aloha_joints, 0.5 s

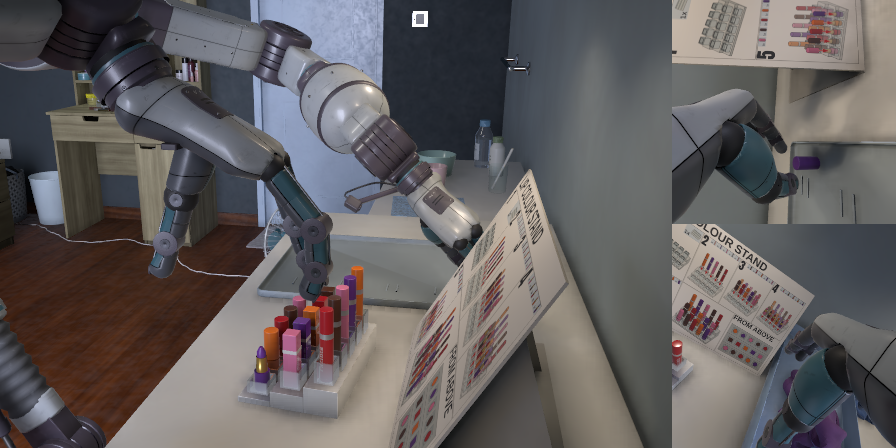R joints 106 76 -85 136 -127 72 -114, 581 -280 253, 0 0 -100, 100 0 0, 119, tips 21 -14 152, 30 130 154, 6 130 155. L joints 93 55 -93 106 26 -45 19, 783 253 67, 42 39 -82, -67 74 0, 18, tips 21 -31 153, 23 -86 155, 9 -54 93. Torso joints 476. Base. Camera 793 -796 462, -22 93 -30, 97 23 0
[1.627, 0.958, -1.632, 1.844, 0.450, -0.784, 0.339, 0.15, 0.021, -0.031, 0.153, 0.023, -0.086, 0.155, 0.009, -0.054, 0.093, 1.843, 1.318, -1.490, 2.369, -2.215, 1.258, -1.995, 1.00, 0.021, -0.014, 0.152, 0.030, 0.130, 0.154, 0.006, 0.130, 0.155, 0.476, 0.000, 0.000, 0.000]

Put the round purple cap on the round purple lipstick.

[1.583, 0.943, -1.626, 1.812, 0.404, -0.761, 0.360, 0.15, 0.021, -0.031, 0.153, 0.023, -0.086, 0.154, 0.009, -0.054, 0.092, 1.843, 1.318, -1.490, 2.369, -2.215, 1.258, -1.995, 1.00, 0.021, -0.014, 0.152, 0.030, 0.130, 0.154, 0.006, 0.130, 0.155, 0.476, 0.000, 0.000, 0.000]
